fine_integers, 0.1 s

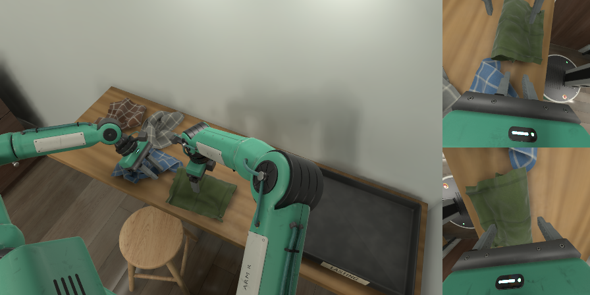R 573 95 62, 0 -1 -100, 100 9 0, 92. L 527 247 49, 6 -64 -77, -100 -8 -1, 27. Base. Camera 133 -191 927, 53 26 -80, 44 -90 0
57333,9483,6166,21103,23155,-42,9212,52660,24679,4850,19013,-17591,6955,2728,0,0,0

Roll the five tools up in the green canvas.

57371,9362,4662,21099,23156,-39,9212,52672,24672,4865,19013,-17594,6953,2728,1,-5,-3
